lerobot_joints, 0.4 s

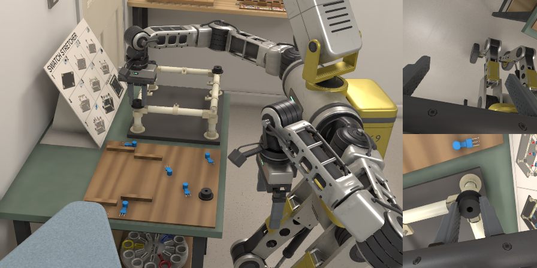R joints 88 54 -81 82 -92 97 -50, 504 -339 123, 0 0 -100, 97 -23 0, 28. L joints 104 85 -68 139 120 -112 60, 239 296 223, 0 0 -100, 0 -100 0, 110. Torso joints 344. Base. Camera 508 1121 920, -12 -84 -53, -99 11 5
{"right_j1.pos": 88.1, "right_j2.pos": 54.2, "right_j3.pos": -80.6, "right_j4.pos": 81.5, "right_j5.pos": -92.1, "right_j6.pos": 97.3, "right_j7.pos": -49.6, "right_grip.pos": 26, "left_j1.pos": 103.6, "left_j2.pos": 84.5, "left_j3.pos": -67.6, "left_j4.pos": 138.9, "left_j5.pos": 119.6, "left_j6.pos": -111.7, "left_j7.pos": 60.5, "left_grip.pos": 100, "t1.pos": 343.9, "forward.pos": 0.0, "left.pos": 0.0, "turn_left.pos": 0.0}

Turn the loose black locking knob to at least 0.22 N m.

{"right_j1.pos": 87.0, "right_j2.pos": 54.2, "right_j3.pos": -79.2, "right_j4.pos": 81.8, "right_j5.pos": -92.9, "right_j6.pos": 97.9, "right_j7.pos": 2.0, "right_grip.pos": 0, "left_j1.pos": 103.7, "left_j2.pos": 84.5, "left_j3.pos": -67.6, "left_j4.pos": 138.9, "left_j5.pos": 119.6, "left_j6.pos": -111.6, "left_j7.pos": 60.6, "left_grip.pos": 100, "t1.pos": 344.2, "forward.pos": 0.0, "left.pos": 0.0, "turn_left.pos": 0.0}
